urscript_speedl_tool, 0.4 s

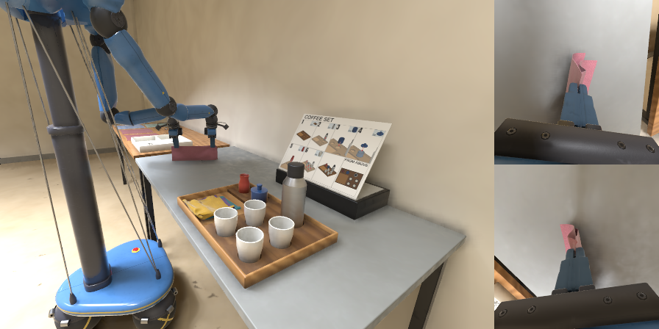R -210 323 1440, -2 96 27, 10 27 -96, 2. L -432 326 1419, -2 96 28, -9 -28 95, 2. Base. Camera 1233, 1 30 96, 100 -2 0

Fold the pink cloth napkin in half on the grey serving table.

speedl(in_tool([0.000, 0.100, 0.047, 0.25, 0.00, 0.00]), a=5) # right
rq_move(255) # right
speedl(in_tool([0.000, -0.101, 0.047, -0.23, -0.01, 0.00]), a=5) # left
rq_move(255) # left
set_base([0.000, 0.000, 0.000])
